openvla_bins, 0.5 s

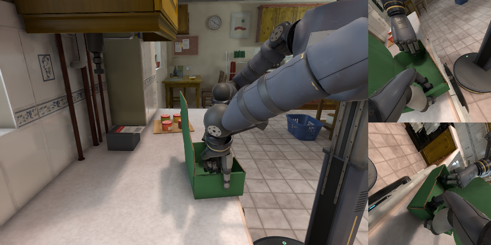R 97 102 775, -34 85 39, 7 44 -90, 16, tips 15 31 124, 24 63 126, 6 62 125, -10 40 65, -21 39 59. L 116 168 590, 17 97 15, 10 14 -99, 4, tips 14 -31 124, 21 -50 125, 6 -50 123, -10 -43 56, -22 -42 51. Base. Camera 1305, -1 -95 -32

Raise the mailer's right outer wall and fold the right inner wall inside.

128 126 129 73 108 121 0 130 139 122 127 122 125 128 121 124 128 128 126 129 128 126 128 128 128 128 128 128 0 128 128 128 128 128 128 128 128 128 128 128 128 128 128 128 128 128 128
